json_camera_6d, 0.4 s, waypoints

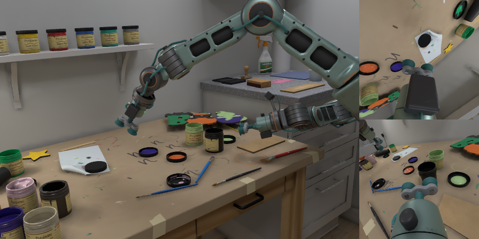R 209 33 1114, -91 24 35, 28 -28 92, 40. L -167 26 1009, -50 77 39, -83 -56 5, 40. Camera 443, -5 -96 -27
{"right": {"position": [0.209, 0.033, 1.114], "rotation": [-0.313, -0.932, -0.183, 0.281, -0.276, 0.919], "gripper": 0.040}, "left": {"position": [-0.167, 0.026, 1.009], "rotation": [-0.260, 0.298, -0.918, -0.828, -0.559, 0.053], "gripper": 0.040}}

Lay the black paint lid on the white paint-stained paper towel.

{"right": {"position": [0.209, 0.033, 1.114], "rotation": [-0.314, -0.932, -0.183, 0.281, -0.275, 0.919], "gripper": 0.040}, "left": {"position": [-0.164, 0.023, 1.006], "rotation": [-0.260, 0.296, -0.919, -0.830, -0.554, 0.056], "gripper": 0.040}}
